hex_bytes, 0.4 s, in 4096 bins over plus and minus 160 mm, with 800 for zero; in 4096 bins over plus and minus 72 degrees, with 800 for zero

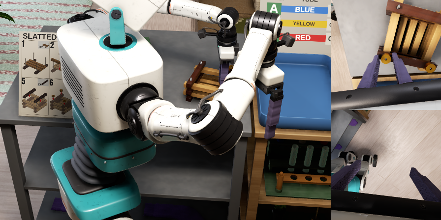R 222 846 1088, 0 100 0, 45 0 -89, 128. L 207 1114 1635, -1 100 0, 0 0 100, 33. Base. Camera 2033, 0 60 80, 100 0 0

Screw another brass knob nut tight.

800800800800800800000800800803805800303BDA800800800
